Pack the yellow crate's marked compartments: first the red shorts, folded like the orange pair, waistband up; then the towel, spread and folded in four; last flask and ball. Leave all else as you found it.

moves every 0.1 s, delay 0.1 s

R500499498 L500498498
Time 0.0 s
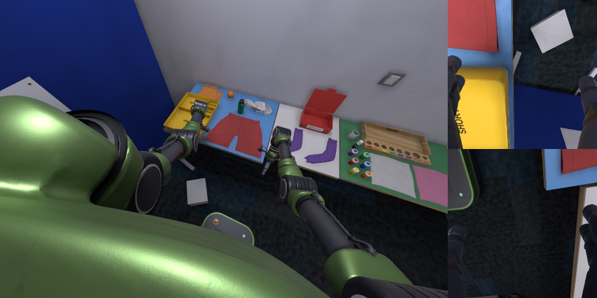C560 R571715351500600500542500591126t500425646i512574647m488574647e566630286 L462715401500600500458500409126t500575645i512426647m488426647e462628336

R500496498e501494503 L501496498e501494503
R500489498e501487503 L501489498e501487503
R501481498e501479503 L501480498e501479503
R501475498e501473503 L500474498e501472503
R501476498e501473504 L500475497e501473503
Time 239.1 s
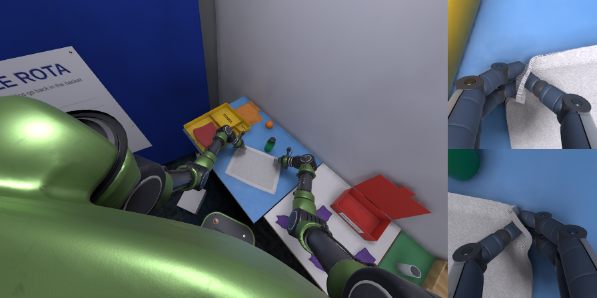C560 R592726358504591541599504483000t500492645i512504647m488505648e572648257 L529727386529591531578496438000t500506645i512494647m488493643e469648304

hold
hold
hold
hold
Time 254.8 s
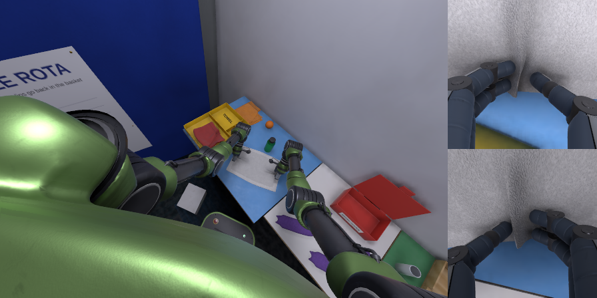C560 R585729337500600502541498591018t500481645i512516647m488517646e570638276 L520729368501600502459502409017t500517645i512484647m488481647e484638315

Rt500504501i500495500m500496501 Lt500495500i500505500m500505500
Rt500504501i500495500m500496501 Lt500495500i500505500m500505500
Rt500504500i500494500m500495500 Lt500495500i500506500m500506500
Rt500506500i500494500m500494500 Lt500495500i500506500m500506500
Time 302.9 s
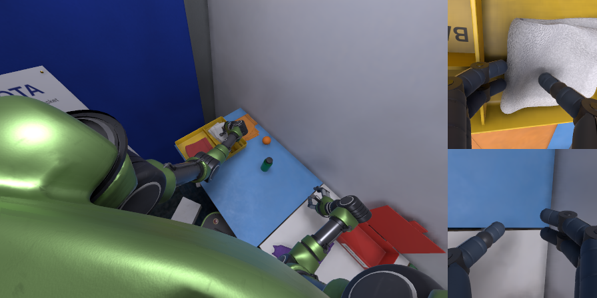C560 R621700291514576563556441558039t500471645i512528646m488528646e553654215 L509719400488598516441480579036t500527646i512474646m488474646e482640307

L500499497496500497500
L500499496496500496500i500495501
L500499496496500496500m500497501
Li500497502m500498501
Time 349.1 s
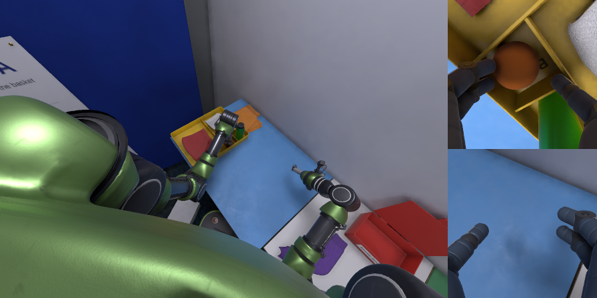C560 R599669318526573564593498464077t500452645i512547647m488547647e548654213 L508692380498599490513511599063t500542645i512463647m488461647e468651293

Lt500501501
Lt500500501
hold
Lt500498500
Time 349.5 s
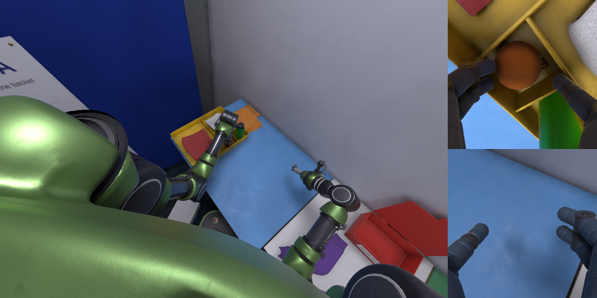C560 R599669318526573564593498464077t500452645i512547647m488547647e548654213 L508693380498599490513511599063t500542646i512463647m488461647e468651292

L499498499
L499492499i500498500
L500486499t500499500
L500479500
L500475500
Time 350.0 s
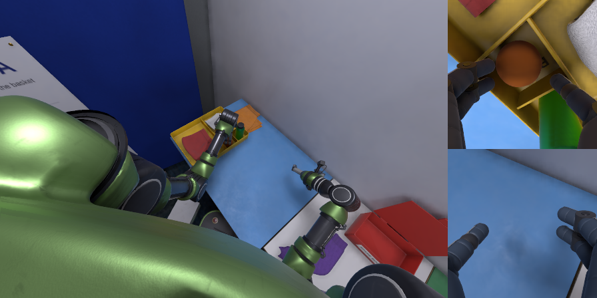C560 R599669318526573564593498464077t500452645i512547647m488547647e548654213 L508690380498599490513511599062t500541645i512461647m488461647e468650293

L500473498
L500472495501500499500
L501472488501499499500
L503472480502498499500
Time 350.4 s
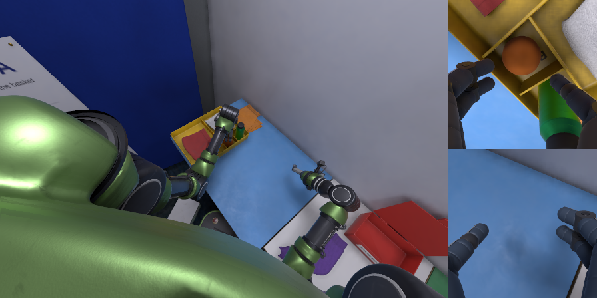C560 R599669318526573563593498464077t500452645i512547647m488547647e548654213 L508682379499600490513510599062t500540645i512461647m488461647e469650294

L507474473502498499500
L510477469503497499500
L514481468503497498500
L516485469503496497500
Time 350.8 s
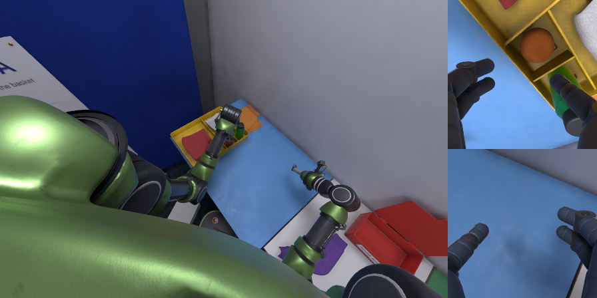C560 R599669318526573564593498464077t500452645i512547647m488547647e548654213 L511674372500600493511507599062t500540645i512461647m488461647e468651290

L519488470503496497500
L520490470502495496500
L522491471502495496500
L523493472503495496500
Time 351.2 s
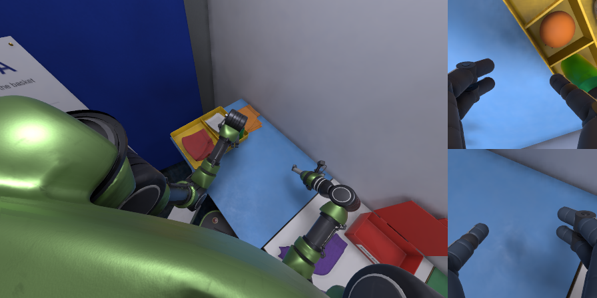C560 R599669318526573563593498464077t500452645i512547647m488547647e548654213 L517670362504600496506503600062t500540645i512461647m488461647e468652285

L523494473503496497500
L524495474503496497500
L523496476502497497500
L523497478502497497500
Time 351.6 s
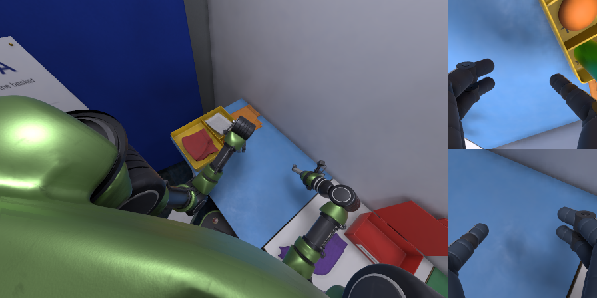C560 R599669318526573563593498464077t500452645i512547647m488547647e548654213 L524669354508600500502500600062t500540645i512461647m488461647e467653281

L521498481
L518498484501498498500
L512499489501498499500
hold
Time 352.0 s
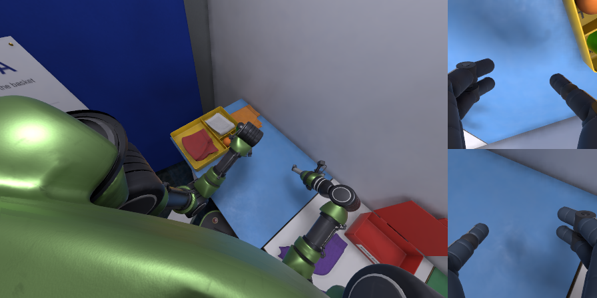C560 R599669318526573563593498464077t500452645i512547647m488547647e548654213 L531668349510599502499498600062t500540645i512461647m488461647e468653279

hold
hold
hold
hold
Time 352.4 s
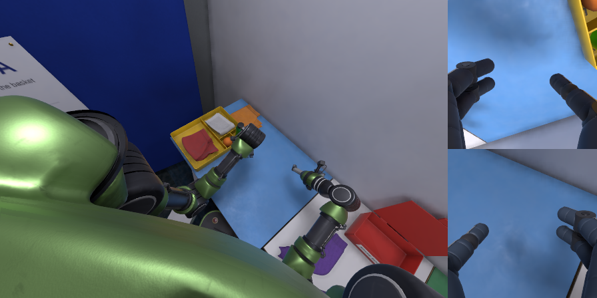C560 R599669318526573564593498464077t500452645i512547647m488547647e548654213 L532668348510599502498498600062t500540645i512461647m488461647e469653279

hold
hold
hold
hold
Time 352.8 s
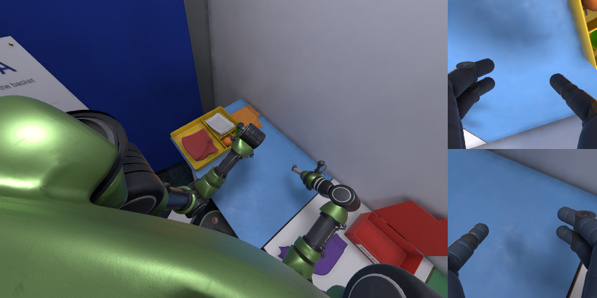C560 R599669318526573564593498464077t500452645i512547647m488547647e548654213 L532668348510599502498498600062t500540645i512461647m488461647e469653279

hold
hold
hold
hold
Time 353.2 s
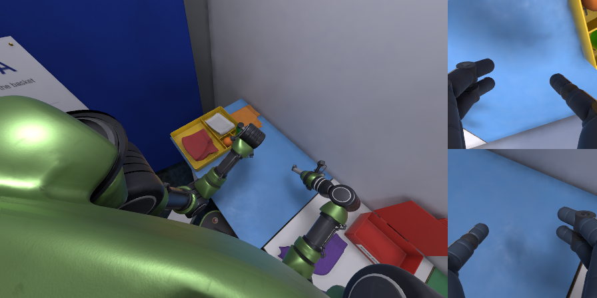C560 R599669318526573564593498464077t500452645i512547647m488547647e548654213 L532668348510599502498498600062t500540645i512461647m488461647e469653279

done
